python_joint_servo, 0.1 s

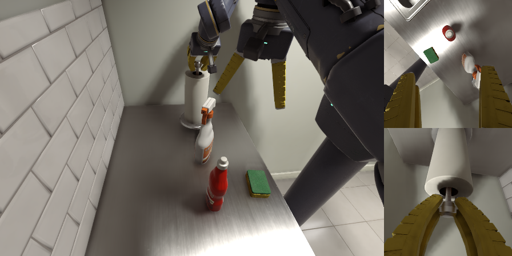R joints 131 24 -128 107 143 -119 9, 561 -265 1212, 9 -60 -79, 99 13 1, 22. L joints 105 25 -72 108 -122 139 -80, 476 75 1271, 0 0 -100, 90 -44 0, 110. Camera 640 435 1486, -8 -76 -65, -100 6 5
right.servo_j([2.279, 0.416, -2.232, 1.859, 2.494, -2.084, 0.160])
right.gripper.move(0.022)
left.servo_j([1.832, 0.437, -1.255, 1.887, -2.122, 2.419, -1.398])
left.gripper.move(0.110)

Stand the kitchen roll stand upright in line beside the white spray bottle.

right.servo_j([2.282, 0.420, -2.239, 1.891, 2.494, -2.071, 0.179])
right.gripper.move(0.001)
left.servo_j([1.833, 0.438, -1.255, 1.889, -2.122, 2.419, -1.397])
